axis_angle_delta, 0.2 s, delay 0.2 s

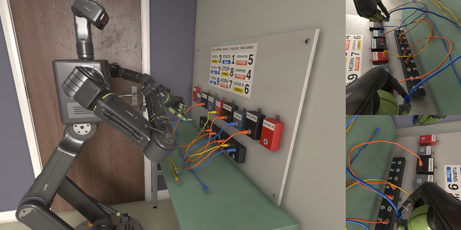R 449 -47 217, 64 -32 -70, 48 88 3, 2, tips 14 34 125, 16 58 126, 7 44 66, -10 42 58, -22 41 53. L 453 267 213, 68 22 -70, -32 95 -1, 2, tips 13 -35 124, 16 -58 126, 7 -45 63, -10 -43 56, -22 -42 51. Base. Camera 176 -890 497, 23 93 -29, 97 -24 2

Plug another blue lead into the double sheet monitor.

right position: 3.1 5.0 1.9; rotation: -0.06 0.07 1.00 13.1; gripper: 0.0; thumb: 0.2 1.5 -0.5; index: 0.2 -1.4 -0.5; middle: 0.0 0.0 -0.2; ring: 0.0 0.1 -0.2; little: 0.0 0.1 -0.1
left position: 1.8 -4.4 1.7; rotation: 0.05 0.06 -1.00 16.5; gripper: 0.0; thumb: 0.2 -1.3 -0.4; index: 0.2 1.4 -0.5; middle: 0.0 0.0 0.0; ring: 0.0 0.0 0.0; little: 0.1 0.0 0.0
base: 0.0 0.0 0.0
